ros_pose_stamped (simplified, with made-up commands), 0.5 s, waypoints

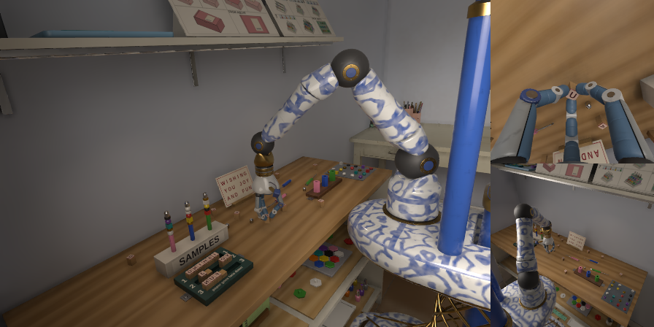R 448 223 51, 0 1 -100, 87 50 1, 15, tips 0 -14 145, 15 7 146, -15 7 146. Base. Camera -116 929 546, 64 -70 -32, -76 -65 -9
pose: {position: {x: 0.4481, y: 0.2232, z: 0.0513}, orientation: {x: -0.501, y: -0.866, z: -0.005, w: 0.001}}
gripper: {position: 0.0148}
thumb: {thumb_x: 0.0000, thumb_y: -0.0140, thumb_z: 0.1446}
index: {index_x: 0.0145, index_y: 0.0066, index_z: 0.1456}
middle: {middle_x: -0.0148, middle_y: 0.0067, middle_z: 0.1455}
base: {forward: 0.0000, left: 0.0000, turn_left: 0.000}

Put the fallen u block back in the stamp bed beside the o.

pose: {position: {x: 0.4387, y: 0.3169, z: 0.0837}, orientation: {x: -0.786, y: -0.618, z: -0.005, w: -0.001}}
gripper: {position: 0.0000}
thumb: {thumb_x: 0.0000, thumb_y: -0.0103, thumb_z: 0.1428}
index: {index_x: 0.0041, index_y: 0.0028, index_z: 0.1408}
middle: {middle_x: -0.0044, middle_y: 0.0030, middle_z: 0.1407}
base: {forward: -0.0001, left: 0.0000, turn_left: 0.000}
